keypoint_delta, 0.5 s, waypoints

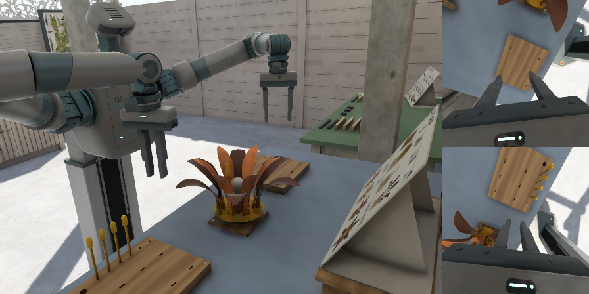R -182 340 768, 1 100 0, -95 1 32, 26. L 193 332 1188, 0 100 0, -100 0 7, 73. Base. Camera 578, -2 34 94, 100 5 0

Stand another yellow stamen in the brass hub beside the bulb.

R416576446494500488504499509 L499500499501499501501499501 B500500500
